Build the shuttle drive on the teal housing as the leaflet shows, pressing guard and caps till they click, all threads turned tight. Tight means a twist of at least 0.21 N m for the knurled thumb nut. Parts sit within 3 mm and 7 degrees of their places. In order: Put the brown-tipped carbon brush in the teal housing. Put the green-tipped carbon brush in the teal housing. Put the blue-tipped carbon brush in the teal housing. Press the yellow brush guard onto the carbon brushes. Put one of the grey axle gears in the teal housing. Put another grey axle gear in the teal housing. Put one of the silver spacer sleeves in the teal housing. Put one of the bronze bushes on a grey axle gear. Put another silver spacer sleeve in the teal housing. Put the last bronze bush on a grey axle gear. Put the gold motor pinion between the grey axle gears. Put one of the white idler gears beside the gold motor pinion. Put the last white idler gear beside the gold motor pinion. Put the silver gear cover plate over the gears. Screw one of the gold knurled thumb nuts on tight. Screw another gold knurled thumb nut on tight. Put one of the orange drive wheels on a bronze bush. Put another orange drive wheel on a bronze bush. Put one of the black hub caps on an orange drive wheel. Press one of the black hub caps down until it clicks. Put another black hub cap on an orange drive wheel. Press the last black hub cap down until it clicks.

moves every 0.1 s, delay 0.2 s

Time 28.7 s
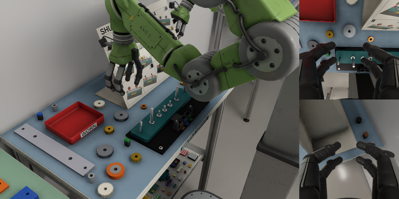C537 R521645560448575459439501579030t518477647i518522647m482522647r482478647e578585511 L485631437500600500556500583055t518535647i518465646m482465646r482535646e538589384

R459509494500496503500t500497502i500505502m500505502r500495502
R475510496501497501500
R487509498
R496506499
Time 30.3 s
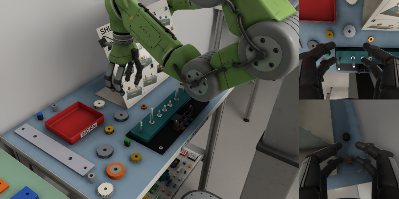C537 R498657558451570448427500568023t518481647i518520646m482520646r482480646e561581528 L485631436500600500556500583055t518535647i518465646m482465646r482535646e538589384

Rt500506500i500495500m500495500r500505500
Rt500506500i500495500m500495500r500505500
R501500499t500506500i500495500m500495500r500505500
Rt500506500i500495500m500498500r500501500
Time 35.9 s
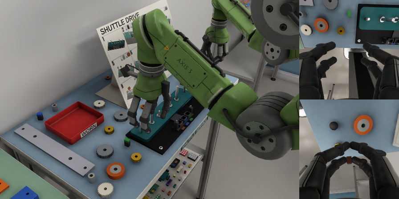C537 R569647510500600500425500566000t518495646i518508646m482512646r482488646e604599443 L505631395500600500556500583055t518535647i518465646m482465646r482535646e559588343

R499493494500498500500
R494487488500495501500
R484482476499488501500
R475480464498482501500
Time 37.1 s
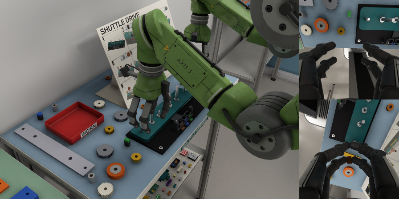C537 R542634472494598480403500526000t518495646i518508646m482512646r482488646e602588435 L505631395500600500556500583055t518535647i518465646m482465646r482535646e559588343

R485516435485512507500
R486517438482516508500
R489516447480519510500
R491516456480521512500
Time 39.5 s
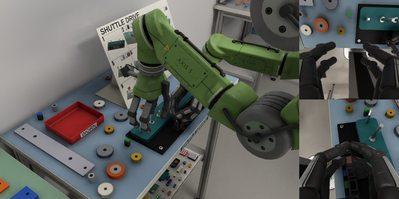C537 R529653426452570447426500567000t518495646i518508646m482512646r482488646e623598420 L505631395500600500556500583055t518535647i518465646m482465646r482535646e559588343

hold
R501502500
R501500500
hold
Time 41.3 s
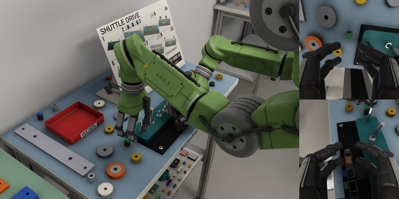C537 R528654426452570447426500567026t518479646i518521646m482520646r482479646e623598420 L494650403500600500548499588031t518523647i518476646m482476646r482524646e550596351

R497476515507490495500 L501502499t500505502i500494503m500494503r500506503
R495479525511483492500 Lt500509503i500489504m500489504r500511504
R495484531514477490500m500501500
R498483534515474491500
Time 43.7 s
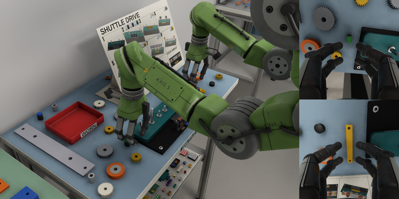C537 R549654488500600501439501421028t518478646i518522646m482521646r482478646e603605435 L493653403499600501548499588025t518521646i518479646m482479646r482521646e550597350

hold
L501499499
R500500499
hold
L501499499
hold
L501500499500499500500
L499503501500498500500
L497506502499497500500
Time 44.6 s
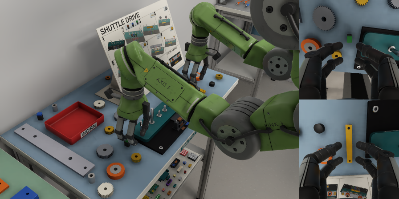C537 R549654487500600501439501421028t518478646i518522646m482521646r482478646e603605434 L493653403499600501548499588025t518521646i518479646m482479646r482521646e550597350

L498512502
L499517500
L500515499
L500510499
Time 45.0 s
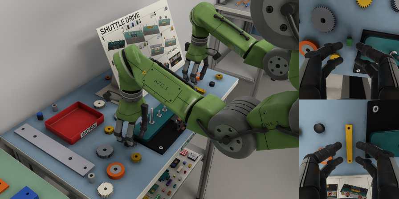C537 R549654487500600501439501421028t518478646i518522646m482521646r482478646e603605434 L493657404500600500545500589025t518521646i518479646m482479646r482521646e549598351

hold
L502501499
hold
Lt500497500i500502500m500502500r500498500
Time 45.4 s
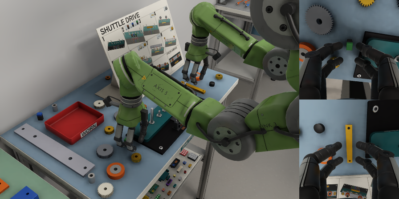C537 R549654487500600501439501421028t518478646i518522646m482521646r482478646e603605434 L492661404500600500545500589025t518521646i518479646m482479646r482521646e549599351

Lt500495500i500505500m500505500r500495500
hold
Lt500495500i500505500m500505500r500495500
Lt500495500i500505500m500505500r500495500
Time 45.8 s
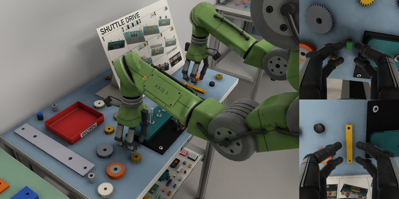C537 R549654487500600501439501421028t518478646i518522646m482521646r482478646e603605434 L493661404500600500545500589019t518517646i518482646m482482646r482518647e549599351

Lt500495500i500505500m500505500r500495500
Lt500495500i500505500m500505500r500495500
Lt500501500i500500499m500505500r500495500
Lt500501500m500505500r500495500
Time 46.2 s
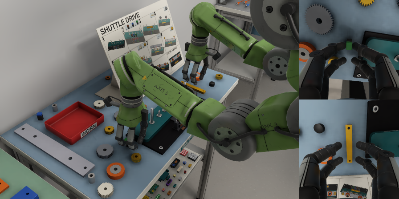C537 R549654487500600501439501421028t518478646i518522646m482521646r482478646e603605434 L493661404500600500545500589010t518512647i518487647m482488647r482512647e549599351

Li500500499m500505500r500495500
Lt500498500i500501500m500501500r500499500
Lt500490496i500512496m500511495r500489495
Lt500483492i500523490m500521488r500479488
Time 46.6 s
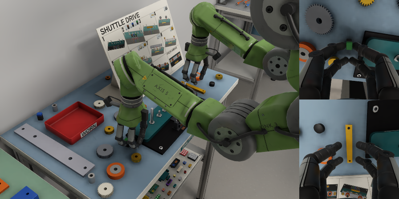C537 R549654487500600501439501421028t518478646i518522646m482521646r482478646e603605434 L493661404500600500545500589011t518513647i518486646m482493647r482507647e549599351

Lt500479489i500529484m500527483r500473483
hold
Li500528485
hold
hold
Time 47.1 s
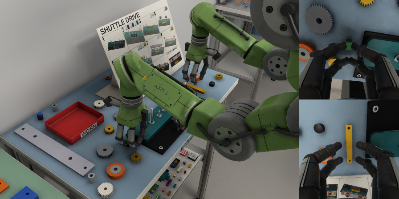C537 R549654487500600501439501421028t518478646i518522646m482521646r482478646e603605434 L493661404500600500545500589006t518510646i518488646m482495645r482505645e549599351

L500492499
L502482500500501500500
L507467504500507500500
L514457509500515500500e501489502
L524457516500526500500
L533466522500535500500
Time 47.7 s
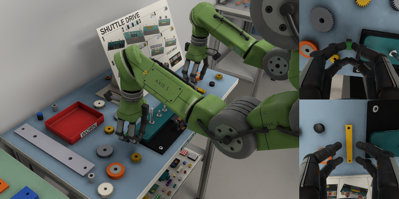C537 R549654487500600501439501421028t518478646i518522646m482521646r482478646e603605434 L493654404499600500548500588006t518510646i518488646m482495645r482505645e550597351

L538477526499541499500
L539486527499543499500
L539493527500543499500
Re500499500 L539497527500543499500e501506510
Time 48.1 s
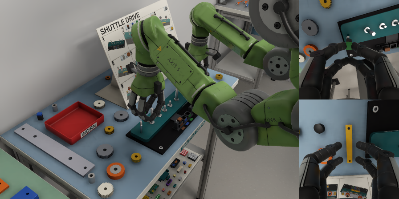C537 R549654487500600501439501421028t518478646i518522646m482521646r482478646e603605434 L505640413499600500581501558006t518510646i518488646m482495645r482505645e551593352

L539501527500543499500
L538505527500542500500
L537511525500541499500
L535517523500538499500
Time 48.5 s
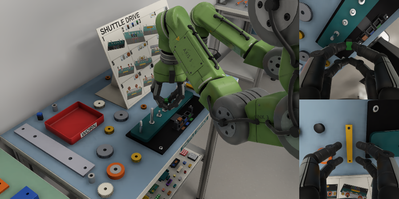C537 R549654487500600501439501421028t518478646i518522646m482521646r482478646e603605434 L520638424499600500600501501006t518510646i518488646m482495645r482505645e552594356

L526524517500528499500
L517528511501518500500
L508524504501509500500
L503516500
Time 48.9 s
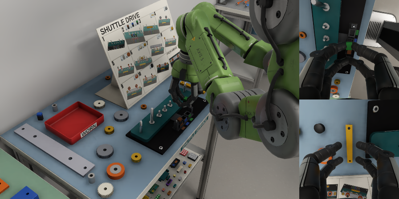C537 R549654488500600501439501421028t518478646i518522646m482521646r482478646e603605434 L534645434499600499588500452006t518510646i518488646m482495645r482505645e552598361

L500507499
hold
hold
hold
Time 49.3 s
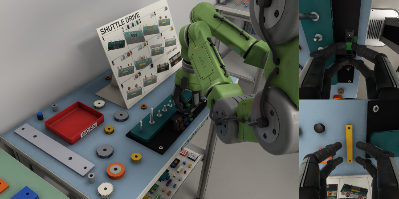C537 R549654488500600501439501421028t518478646i518522646m482521646r482478646e603605434 L535652436499600500583501445006t518510646i518488646m482495645r482505645e553601361

L500502498500500499500
L500504497500500498500
L500507497
L500509498
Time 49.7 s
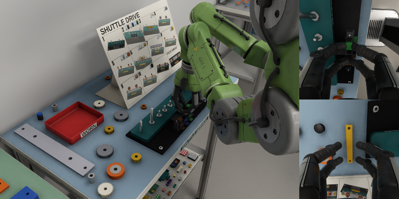C537 R549654488500600501439501421028t518478646i518522646m482521646r482478646e603605434 L535653435500600500583500445006t518510646i518488646m482495645r482505645e553601361

L500506499
hold
hold
L500502499
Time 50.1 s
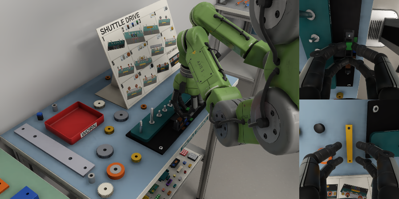C537 R549654488500600501439501421028t518478646i518522646m482521646r482478646e603605434 L535656435501600500583499445006t518510646i518488646m482495645r482505645e553602361

L500505499
hold
L501501499
hold
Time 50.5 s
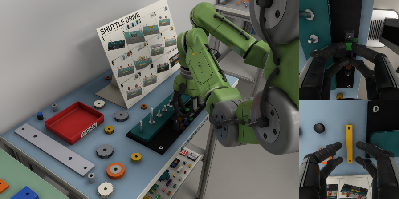C537 R549654488500600501439501421028t518478646i518522646m482521646r482478646e603605434 L535657435501600500583499445006t518510646i518488646m482495645r482505645e553603361

hold
L500500499t500486493i500522489m500520489r500480489
L500501499t500495498i500508497m500507497r500493497
Lt500501500i500499500m500499500r500501500
Lt500501500i500499500m500499500r500501500
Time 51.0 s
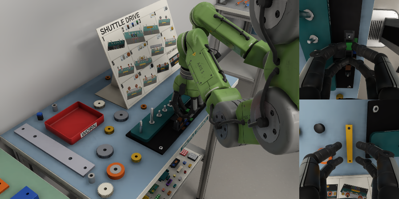C537 R549654488500600501439501421028t518478646i518522646m482521646r482478646e603605434 L535657435501600500583499445006t518510646i518488646m482495645r482505645e553603361

Lt500501500i500498500m500499500r500501500
Lt500502500i500498500m500498500r500502500
L501499499t500506500i500495500m500493500r500507500
L501496499t500509500i500492500m500489500r500511500
R501499499 L501490499t500506500i500494500m500490500r500510500
L499483499i500498501m500493501r500507501e499497502
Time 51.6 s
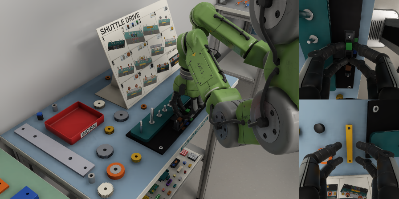C537 R549654488500600501439501421028t518478646i518522646m482521646r482478646e603605434 L535657435501600500583499445014t518515647i518484646m482491646r482509646e553603361

L491474498502496499500e497494502
L480469498504491498500i500501500e494493502
L462472499507483496500m500499500r500501500
L447479499510477495500
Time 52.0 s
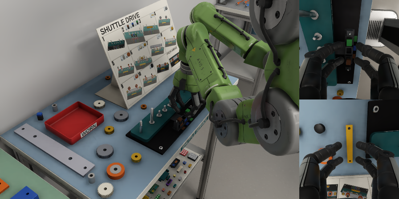C537 R549654488500600501439501421028t518478646i518522646m482521646r482478646e604605434 L534651435501600501584499446026t518521647i518479647m482481647r482519647e552602361

L439486499512474495500
L438490498513473497500
L439494498513473499500
L439496498514472500500i500499500m500499500r500501500
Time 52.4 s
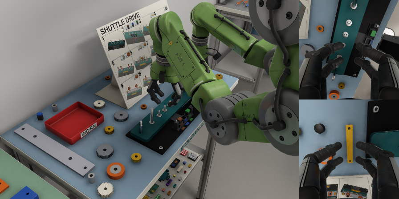C537 R549654488500600501439501421028t518478646i518522646m482521646r482478646e604605434 L515642435506599515596499473025t518521647i518480646m482480647r482520647e548599361

L438498499514472502500
L439500499514472503500
L439501499514472505500
L439501500513472506500
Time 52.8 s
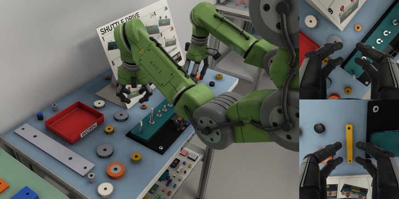C537 R549654487500600501439501421028t518478646i518522646m482521646r482478646e604605434 L489640435498594534599498511025t518521647i518479646m482479647r482521647e542601360

L439502500513472507500
L440503500512472509500
L441504500511472510500
L441504501511472511500
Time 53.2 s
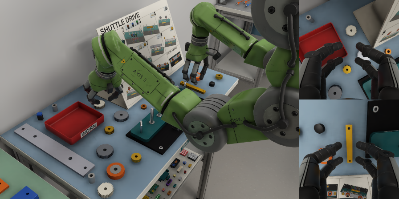C537 R549654487500600501439501421028t518478646i518522646m482521646r482478646e604605434 L463641435477586545588498548026t518521647i518479646m482479647r482521647e537603360

L441506502510472512500
L441507502509472513500
L443509502507473513500
L448511502506475512500
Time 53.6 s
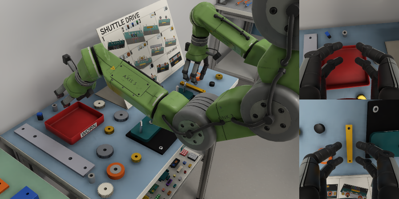C537 R549654487500600501439501421028t518478646i518522646m482521646r482478646e604605434 L438643435449575542563499578026t518521647i518479646m482479647r482521647e532604363

L458512503504480511500
L469512503503485509500
L483512502501491506500
L493510502501495503500
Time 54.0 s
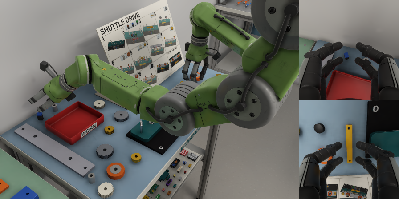C537 R549654487500600501439501421028t518478646i518522646m482521646r482478646e604605434 L415647434426562526533499594026t518521647i518479646m482479647r482521647e522601371

L499506501500498502500
hold
hold
hold
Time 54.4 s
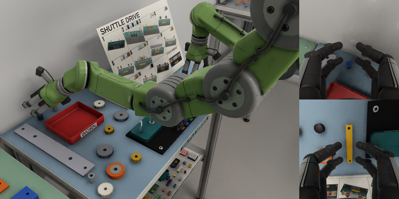C537 R549654487500600501439501421028t518478646i518522646m482521646r482478646e604605434 L409651435421558520524500597026t518521647i518479646m482479647r482521647e518599375

L502506499500503500500
L504512499500505500500
L504515498
L502511499t500497500i500503500m500503500r500497500
